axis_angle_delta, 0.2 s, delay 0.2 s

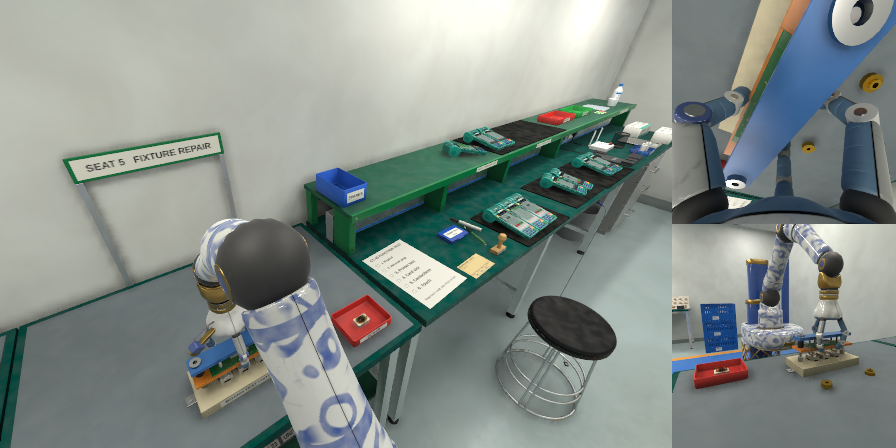R 523 26 75, -1 0 -100, 100 1 -1, 68, tips 0 -49 147, 33 20 146, -33 19 146. Base. Camera 13 99 723, 68 -49 -54, -58 -81 0

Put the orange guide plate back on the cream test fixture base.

position: 0.0 0.0 -1.0; gripper: 5.3; thumb: 0.0 1.9 -0.3; index: -0.4 -1.3 -0.2; middle: 0.3 -1.2 -0.2
base: 0.0 0.0 0.0
